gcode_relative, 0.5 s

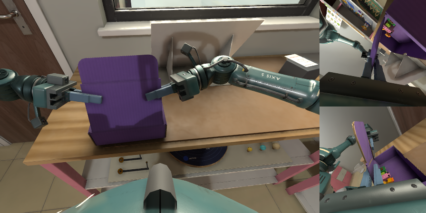R 409 27 165, -23 94 -24, 90 11 -43, 8. L 392 166 169, 3 -97 -23, 89 13 -43, 8. Base. Head 0 46. Camera 110 0 427, 70 0 -72, 0 -100 0

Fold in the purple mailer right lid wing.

T1 G91 G1 X-5.4 Y-0.3 Z-5.1 A0.1 B-1.4 C0.2 S0.0
T2 G91 G1 X-4.9 Y-0.7 Z-5.3 A0.2 B-1.6 C0.3 S4.2
